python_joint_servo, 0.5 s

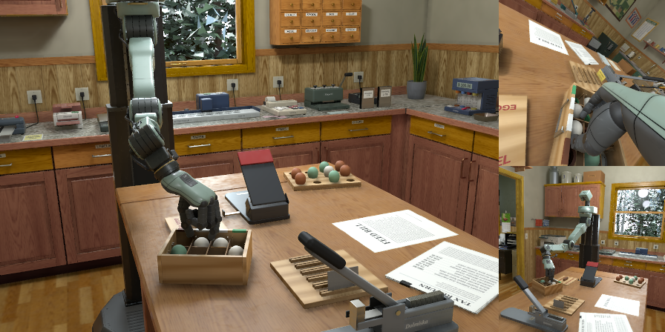R joints 8 47 47 32 -74 -59, 813 11 77, 1 1 -100, 68 73 2, 24, tips 20 27 149, 20 86 150, 8 53 85, -14 49 77. Torso joints 708. Base. Camera 1932 -252 574, -91 32 -27, 34 94 -2
arm.servo_j([0.143, 0.828, 0.823, 0.556, -1.283, -1.028])
arm.gripper.move(0.024)
arm.move_thumb(0.020, 0.027, 0.149)
arm.move_index(0.020, 0.086, 0.150)
arm.move_middle(0.008, 0.053, 0.085)
arm.move_ring(-0.014, 0.049, 0.077)
torso.move(0.708)
base.move(0.000, 0.000, 0.000)

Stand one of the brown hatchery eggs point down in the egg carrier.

arm.servo_j([0.044, 0.770, 1.131, 0.511, -1.463, -0.948])
arm.gripper.move(0.026)
arm.move_thumb(0.019, 0.025, 0.149)
arm.move_index(0.019, 0.087, 0.150)
arm.move_middle(0.008, 0.053, 0.089)
arm.move_ring(-0.014, 0.049, 0.079)
